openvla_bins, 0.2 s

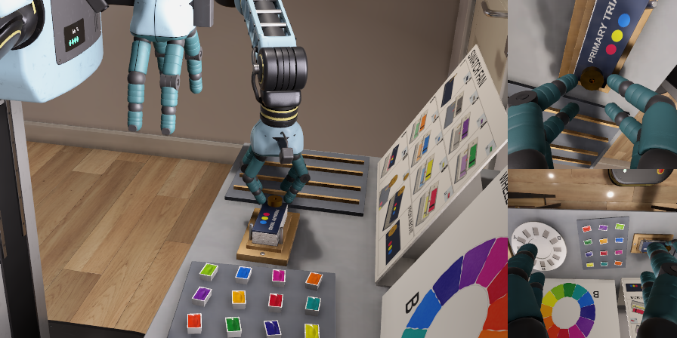R -101 -81 817, -3 90 44, 16 -43 89, 112, tips 19 -66 131, 19 66 131, -19 66 131, -19 -66 131. L 32 36 1176, -5 86 52, -99 3 -14, 29, tips 19 23 131, 19 -23 131, -19 -23 131, -19 23 131. Base. Camera 611, 3 -90 -44

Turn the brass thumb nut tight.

128 128 128 128 128 128 255 128 128 128 128 128 128 128 128 128 128 128 128 128 128 128 128 128 128 49 128 126 128 128 129 128 128 129 128 128 127 128 128 128 128
